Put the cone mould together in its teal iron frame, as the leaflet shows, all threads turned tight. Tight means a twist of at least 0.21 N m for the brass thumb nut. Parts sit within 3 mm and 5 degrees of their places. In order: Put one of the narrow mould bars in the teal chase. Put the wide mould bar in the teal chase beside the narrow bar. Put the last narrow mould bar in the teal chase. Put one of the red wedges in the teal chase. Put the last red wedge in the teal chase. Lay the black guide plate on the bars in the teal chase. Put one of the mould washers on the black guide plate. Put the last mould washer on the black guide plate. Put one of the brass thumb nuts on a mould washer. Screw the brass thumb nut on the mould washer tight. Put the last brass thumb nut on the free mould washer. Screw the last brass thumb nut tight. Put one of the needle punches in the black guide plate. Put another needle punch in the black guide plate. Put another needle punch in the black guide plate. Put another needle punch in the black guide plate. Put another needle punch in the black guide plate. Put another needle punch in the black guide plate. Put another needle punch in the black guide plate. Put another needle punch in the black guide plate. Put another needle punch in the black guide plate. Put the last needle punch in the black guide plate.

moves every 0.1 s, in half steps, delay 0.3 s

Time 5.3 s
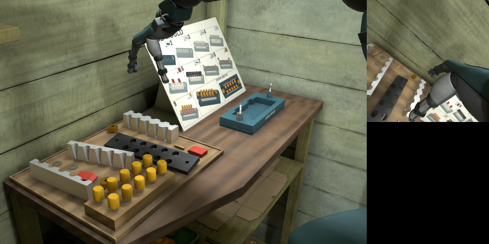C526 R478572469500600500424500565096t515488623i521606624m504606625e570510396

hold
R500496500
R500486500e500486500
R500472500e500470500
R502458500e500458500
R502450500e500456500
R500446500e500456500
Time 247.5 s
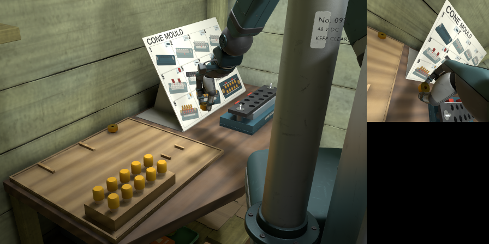C526 R519601493500600500461500592013t515527624i516566625m507545563e556483412

R590488581502518499500
R588488581502518500500
R588488581500518500500
R588488581500518500500
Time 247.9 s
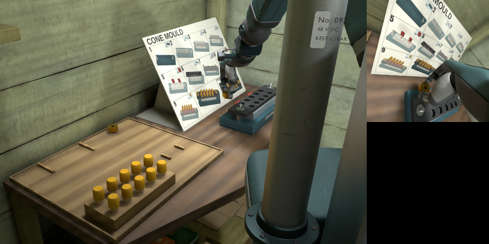C526 R536599510500600500476500597013t515527624i516566625m507545563e562487419

R588488581502516500500
R588488581502514499500
R588488581500514498500
R584492578500514500500
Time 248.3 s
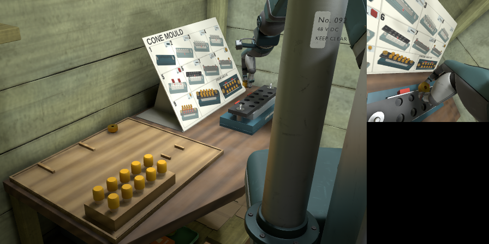C526 R554597527500600499489501599013t515527624i516566625m507545563e569492426

R576496570502512500500
R551512545502508500500
R525526523
R509524506
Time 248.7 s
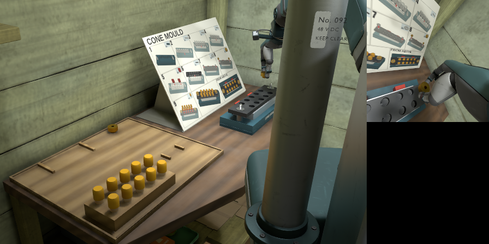C526 R571595544500600499499501600013t515527624i516566625m507545563e575502435

hold
R502500499502500500500t503515496
hold
hold
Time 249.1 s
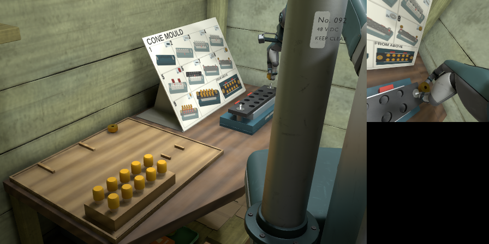C526 R576599549500600499502501600013t515527624i516566625m507545563e578510439

R500508498502502500500
R500516498503504503500
R500516498
R502512499502502500500
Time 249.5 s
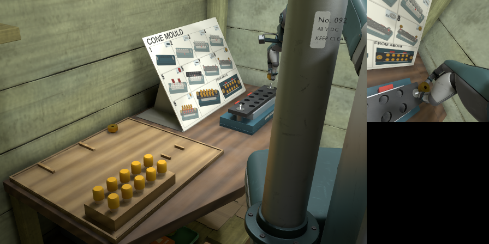C526 R576599549500600500502500600013t516527624i516566625m507545563e578509439

R502510499
R500508500502500500500
hold
hold
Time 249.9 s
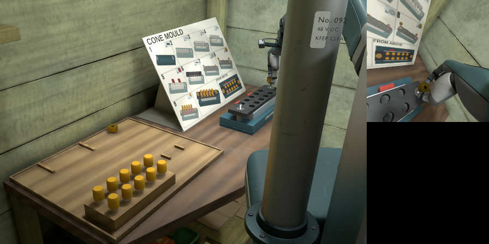C526 R576602548499600502504498600013t516527624i516566625m507545563e578510440

hold
R502504500499506504500
R502510499500510508500
R502512499501510506500
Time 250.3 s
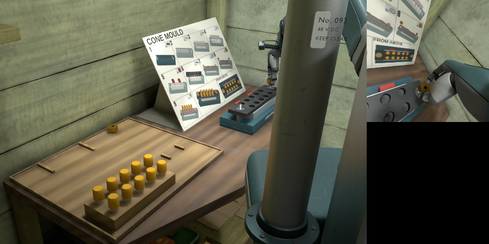C526 R576603548499600503504497600013t516527624i516566625m507545563e578510440

R500510500499506504500
hold
hold
Rt502512498i500489497
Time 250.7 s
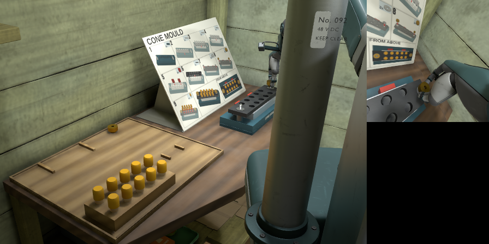C526 R576605548495600503509498600013t516527624i516566625m507545563e578511440

R500502500t501504499i500496499
Rt500499500i500501500
Rt500497500i501503500
Rt500495500i501505500
Rt500488500i501513500m500499505
Rt500490500i500511500m500499506
Ri499507500m500500506
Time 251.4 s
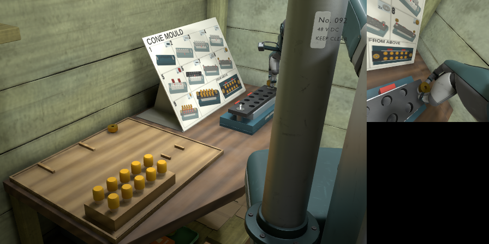C526 R576605548494600502510498599016t516525624i516568625m507545563e578511440

Ri499501500m500500506
Rm500499505
hold
hold
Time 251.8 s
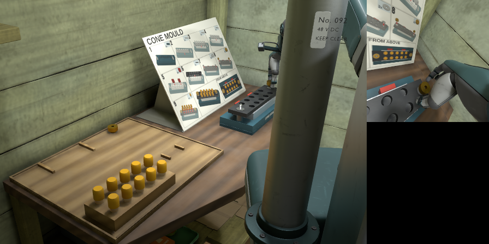C526 R576605548494600502510498599032t515515624i516579625m507544569e578511440

Rm500500501
R498500500
R485498492498490493500
R475498486495480488500
R483498477496484491500
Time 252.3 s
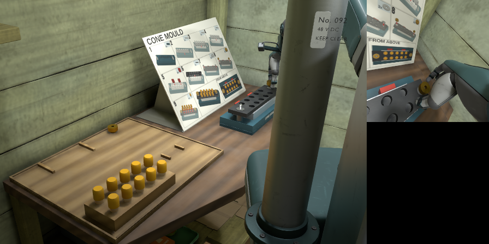C526 R576605548494600502510498599032t515514624i515579625m507543574e578511440

R497500470499494496500
R512500476
R518500486500502500500
R526502488498504500500i499494500
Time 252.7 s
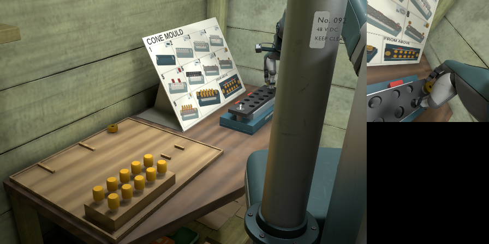C526 R573605545500600500500500600032t515514624i515579625m507543574e577509439

R533500481498506501500i498491500
R530500468500506502500i498487499
R518502457i499483499
R495500453498500500500i502482499
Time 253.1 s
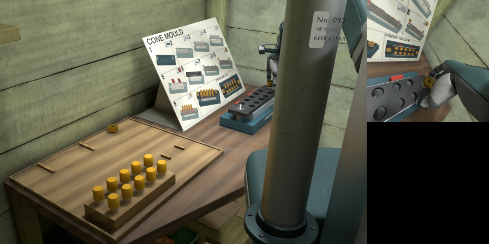C526 R576605542501600500501500600038t515514624i516590625m507543574e578506438

R472500461498496500500i502489500
R456500487500492500500i501501501
R447502514500490500500i500506501
R462502538
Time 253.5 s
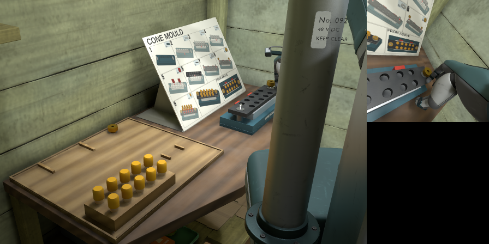C526 R578605534500600500503500600030t516514624i515574624m507543574e579501434

R484502550i500504500
R508500543500502500500
R523500526500504500500
R529498509500506500500
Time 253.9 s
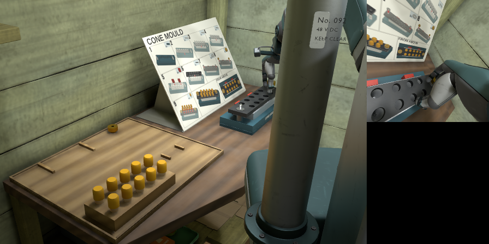C526 R570605538500600500498500600032t515514624i515578625m507543574e576502435

R532498497
R536500488500506500500
R538500480500506500500i498494500
R532500469500506500500i498489500
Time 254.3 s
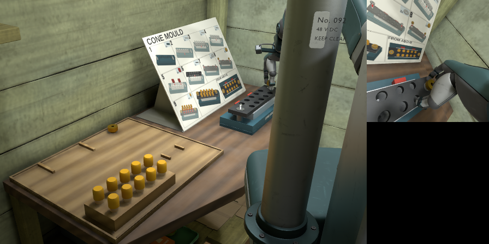C526 R573605543500600499500501600034t515514624i517582625m507543574e577507438

R518500457i499484500
R495500452500500500500i501483500
R472500461500496500500i502488499
R454502485500492500500i501500500
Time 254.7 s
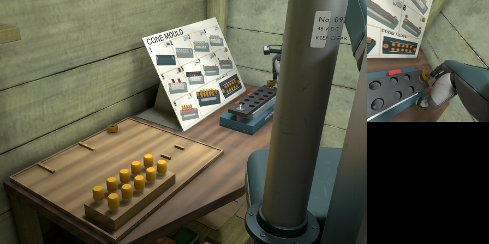C526 R580605539500600500504500600036t516514624i513587625m507543574e579505437

R448502512498490500500i501505500
R462500538i500506501
R484500552
R509500541
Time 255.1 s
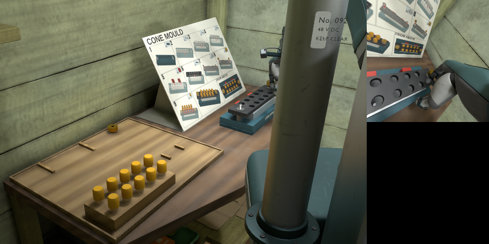C526 R573605533500600500500500600030t515514624i515574625m507543574e577500433

R523500524502504500500
R529500507502506500500
R532500497
R535500490500504500500
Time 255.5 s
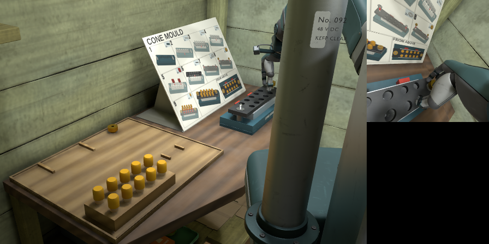C526 R571605542500600499499501600032t515514624i515579626m507543574e576506438

R537500482500506500500
R535500467500506500500i498489499
R527500457i499485499
R521500456498504500500i501483499
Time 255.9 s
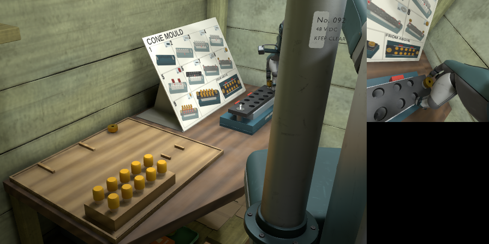C526 R576605542500600500501500600037t515514624i516590626m507543574e578507438

R520500468500504500500i501489499
R518502484500504500500i500501500
Ri500505501
hold
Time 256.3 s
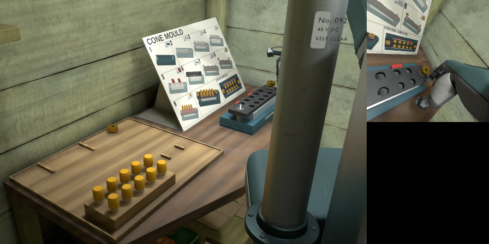C526 R582605535500600500505500600030t516514624i515575624m507543574e580502434

hold
Ri500501500
hold
R485498494500498500500
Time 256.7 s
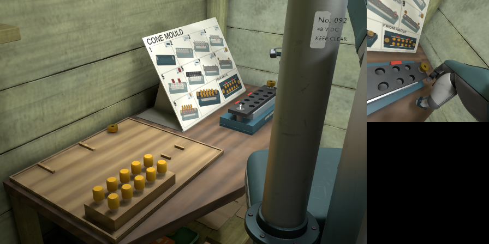C526 R583605533500600500506500600032t515514624i515579625m507543574e581500433

R458498488500494500500
R442498492500490500500
R438500510500488500500
R451500534
R473500551500496500500
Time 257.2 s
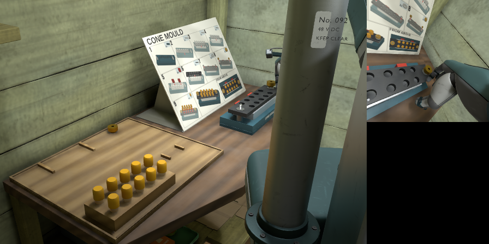C526 R578605532500600500503500600032t515514624i515579625m507543574e579499433

R499500549500500500500
R517500533500502500500
R527500515500504500500
R531500501500506500500
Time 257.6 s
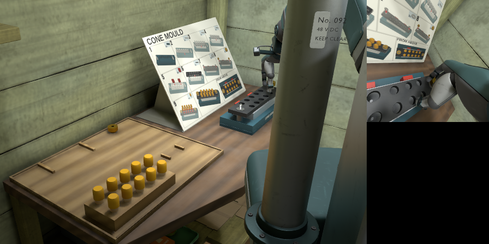C526 R570605539500600500498500600032t515514624i515579625m507543574e576503436

R534500494500506500500
R538500486500506500500
R537500474500506500500i498491500
R530500460i499486500
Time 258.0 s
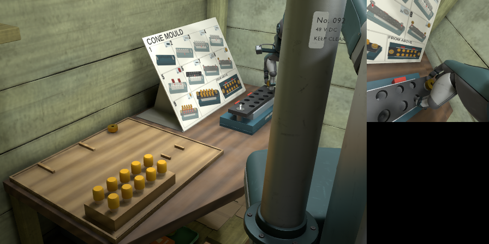C526 R573605543500600500500500600035t515514624i517584625m507543574e577507438

R507500452i500483500
R482500455500498500500i502486500
R463500473500494500500i501498500
R449502498498492500500i501504500
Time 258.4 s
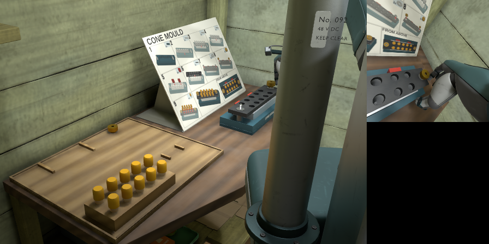C526 R580605537500600500504500600034t516514624i514581625m507543574e580504436

R453500526498492500500
R472502547
R499500549500500500500i500502500
R516500535502504500500
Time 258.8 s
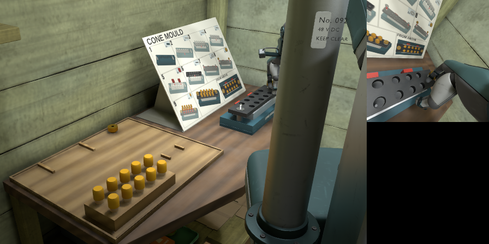C526 R572605534500600500499500600031t515514624i515577625m507543574e577500433

R527500515502504500500
R531500501500504500500
R532500493500506500500
R538500486500506500500i498496500
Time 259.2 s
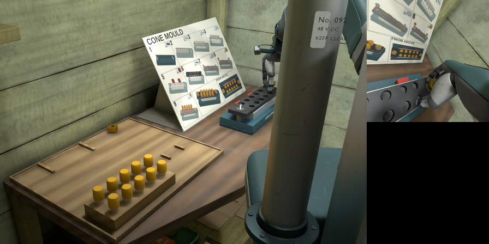C526 R572605542500600500499500600032t515514624i516580625m507543574e576507438

R539500476500506500500i498491500
R530500462i498485500
R507500452i499482500
R483500453500498500500i501485500
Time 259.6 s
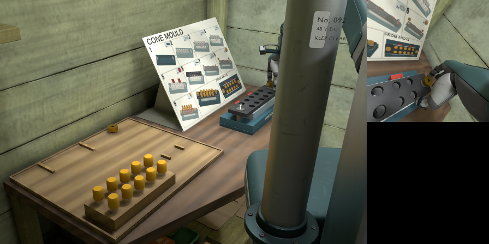C526 R577605542500600500502500600038t515514624i516591625m507543574e578506438

R461500472500494500500i500497500
R449502498498492500500i501504500
R455500526498492500500
R472500547i500504500
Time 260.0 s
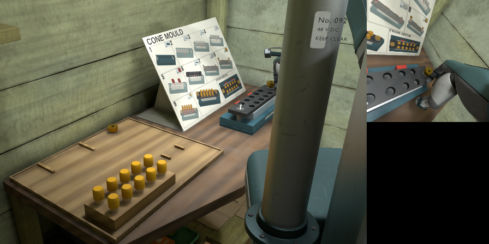C526 R577605533500600500503500600030t515514624i515573625m507543574e579501434

R497500549
R516500535500504500500
R527500515
R531500501502506500500
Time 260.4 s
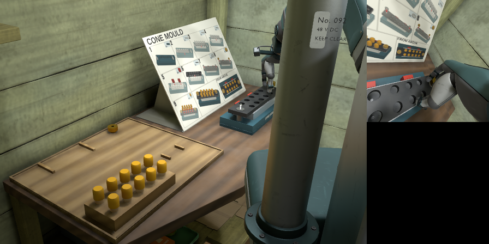C526 R570605539500600499498501600032t515514624i515578625m507543574e576504436

R534500494
R538500486500506500500
R539500474500506500500i498491500
R532500460500506500500i498486500
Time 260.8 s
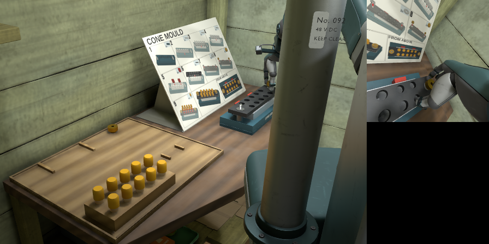C526 R573605542500600500500500600035t515514624i517584625m507543574e577507438

R521500456i500483500
R519500461500504500500i501487500
R520502476i501499500
R515500489498502500500i501504500
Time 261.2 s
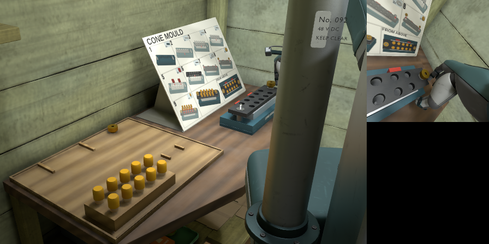C526 R581605537500600500504500600033t516514624i514581625m507543574e580504436

R505500497
Ri500503500
hold
R486500497500498500500
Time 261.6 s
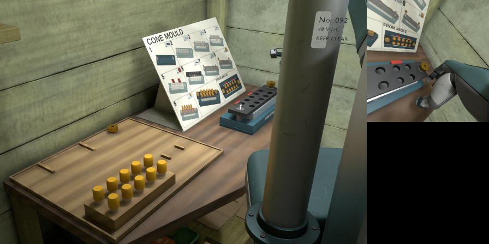C526 R583605533500600500506500600031t515514624i515577625m507543574e581500433

R459500490500494500500
R440498494500490500500
R436498509500490500500
R451500532500492500500
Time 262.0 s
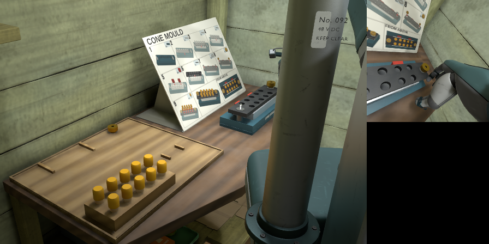C526 R581606533500600500505500600032t515514624i515579625m507543574e581500433

R474502549
R499502549
R517500533500504500500
R527498515
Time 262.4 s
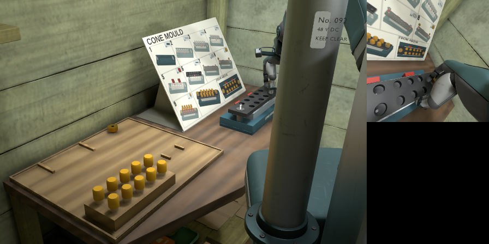C526 R570605536500600499498501600032t515514624i515579625m507543574e576501434

R530498503502504500500
R534500494502506500500
R540500487500506500500
R539500474500506500500i498492500
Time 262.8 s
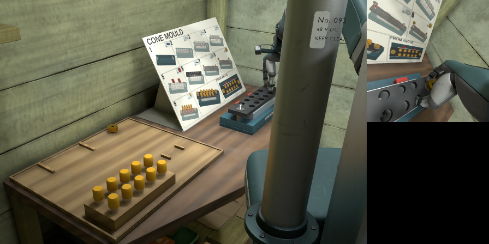C526 R572605542500600499499501600033t515514624i517580625m507543574e576507438

R530500460500506500500i498486500
R507500452500502500500i500483500
R482500455500498500500i501485500
R463500473498494500500i501497500
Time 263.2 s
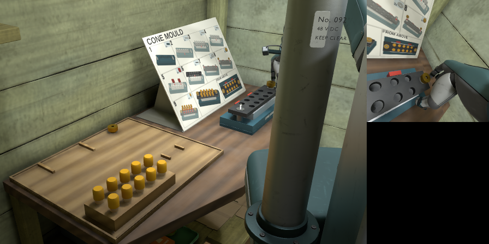C526 R579605540500600500503500600038t516514624i514590625m507543574e579505437

R447500500498490500500i501503500
R453500526i501505500
R472502547500496500500i500504500
R499502549500500500500
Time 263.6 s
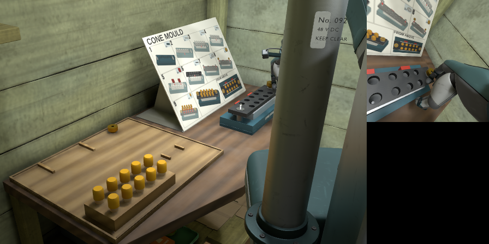C526 R575605532500600500501500600030t515514624i515574625m507543574e578500433

R519500533500502500500
R527500515500504500500
R530498503502506500500
R534500494502506500500
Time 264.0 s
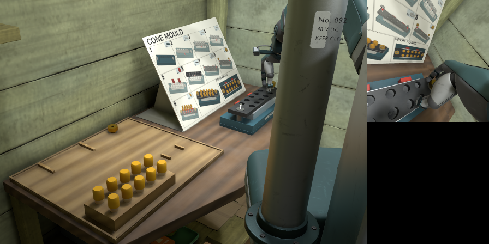C526 R571606541500600499498501600032t515514624i515579625m507543574e576506437

R538500486500506500500i498497500
R539500474500506500500i498492500
R530500460i498486500
R507500452i500483500
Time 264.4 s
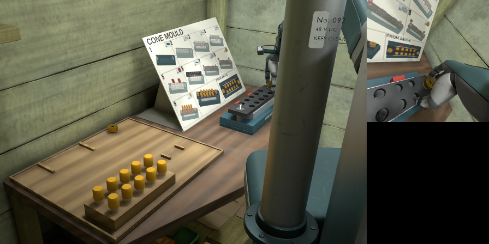C526 R575606542500600500501500600037t515514624i517589625m507543574e577507438

R482500455498498500500i501486500
R463500473498494500500i501497500
R449502498498492500500i501503500
R453500526500492500500i500505500
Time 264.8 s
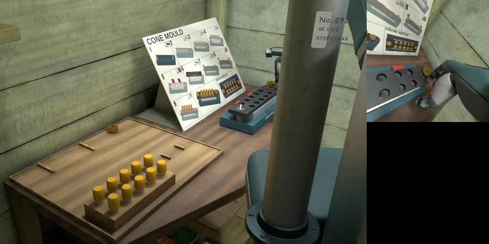C526 R579605535500600500503500600031t516514624i514576625m507543574e580502435

R472500549i500504500
R499500549500500500500
R517502533500504500500
R527500515
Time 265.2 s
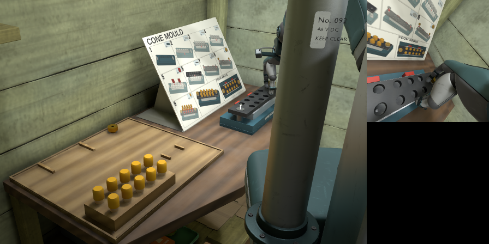C526 R570606536500600500498500600032t515514624i515578625m507543574e576502434

R530498503500504500500
R534500494500506500500
R538500486500506500500
R537500474500506500500i498491500
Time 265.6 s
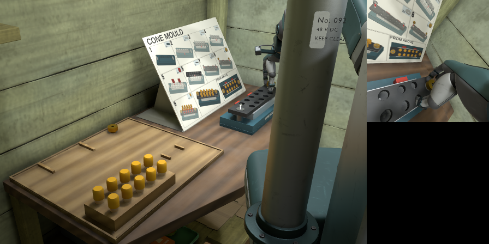C526 R573606542501600499499501600033t515514624i517581625m507543574e576507438

R530500460500506500500i498486500
R521500456i500483500
R521500462500504500500i501486500
R522502476i501498500
